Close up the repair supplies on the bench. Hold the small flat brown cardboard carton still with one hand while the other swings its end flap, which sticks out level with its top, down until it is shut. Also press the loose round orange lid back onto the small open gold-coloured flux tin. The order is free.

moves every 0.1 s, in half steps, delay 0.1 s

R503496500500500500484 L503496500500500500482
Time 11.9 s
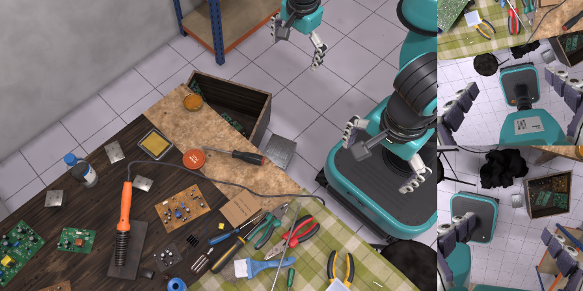C562 R532695416500600500432500573116e612577449 L560674328500600500432500573116e653584373

R498498493498502499500 L497500500499502502500
R490502481497504497468 L486506501498506506464
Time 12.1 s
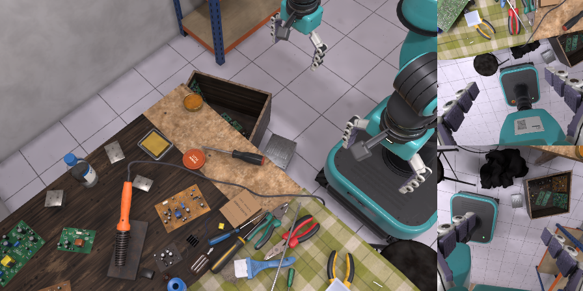C562 R532695416500600500432500574116e612577449 L559674328500600500432500573115e653584373

R476508457491510495500 L466516503495510512500
R459516433486516491460 L445528504493518518462
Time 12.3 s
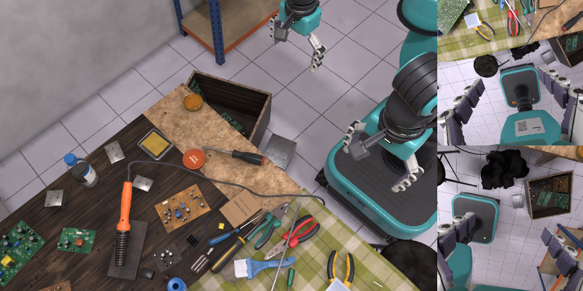C562 R530696413501600498434502575116e609577448 L557675328497600499434499575079e652585373

R446522411480520489460 L428538506491522524500
R436528398477524487460 L417548507488528527477
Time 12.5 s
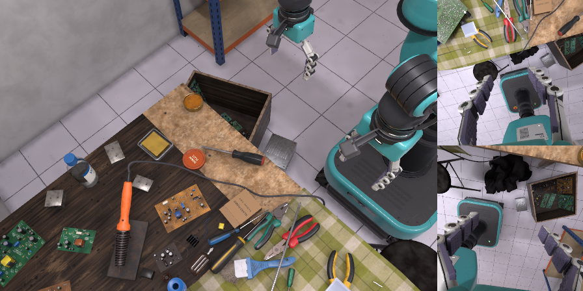C562 R526698406504600493438508578085e602579445 L551678329491600497439497579063e650586373

R433530393477524487466 L411554507487530528500
R431530392476526485468 L408560507487530531476
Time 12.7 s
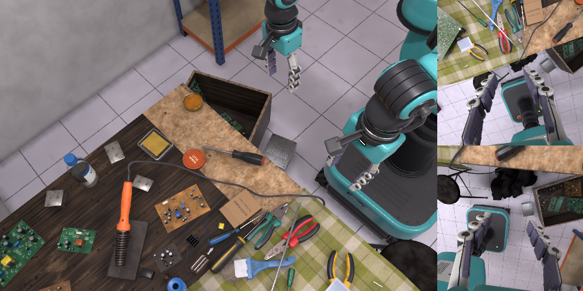C562 R520701397508599486445516582056e594583441 L544683329483598495446496584045e647587372

R431532389476526485500 L406566508487530531500
R431534389475526487485 L408572507487530531486
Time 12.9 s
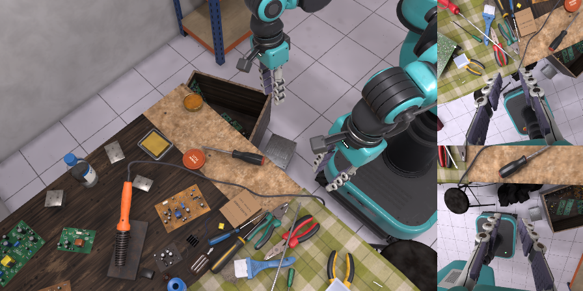C562 R514704388511597479452524584036e587587437 L535689330474596493454494589027e643590372

R433538390476526488500 L408576507487530531500
R433538390476526488490 L411582507487528531500
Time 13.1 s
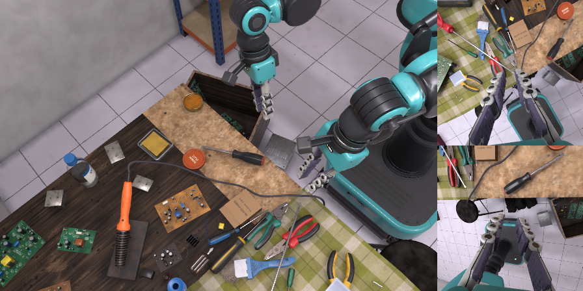C562 R508707378513595472459531586020e579593433 L527696330465593492463494593020e639593371

R434540391477526487500 L414586507489528530500
R433542393476524485500 L417588507490528528500
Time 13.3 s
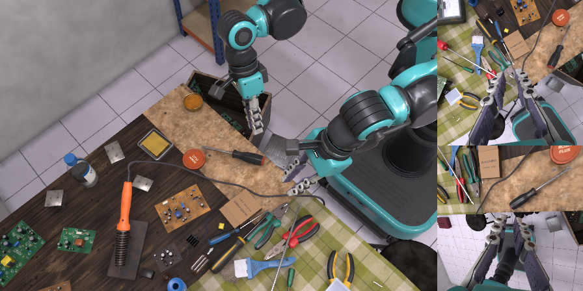C562 R502711369515593465467538587014e573599430 L520703331457590492471494596020e633597369

R433546393475524487500 L420588506488526527500
R433546396476526488500 L424588507490524525500
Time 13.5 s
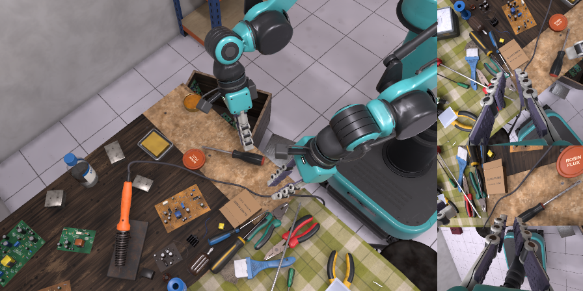C562 R496715360516589458475545586014e567606426 L513711331450586493479496598020e628603367

R436546398476526488500 L432582507491522524500
R439546401478524489500 L439576504491522521500
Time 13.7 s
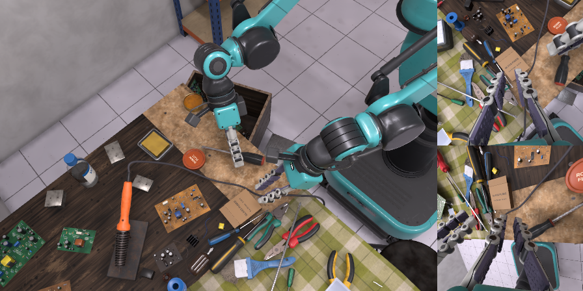C562 R490719351516586451483551584014e562614423 L506719332443582494486497599020e622609366

R443544406479522488500 L451562503493518518500
R446540414480520489500 L463546504494512513500
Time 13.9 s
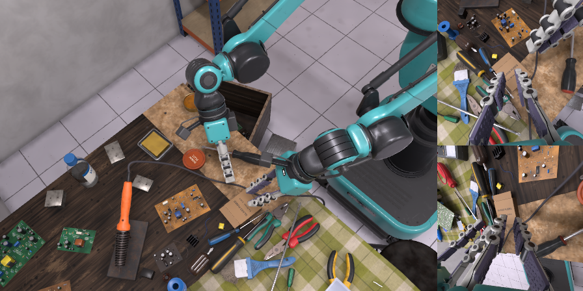C562 R485724343516582445490556582014e558623420 L501725332439579496492499600020e618615364

R456532430484518492500 L480526502
R467522449488514495500 L493510502499504504500
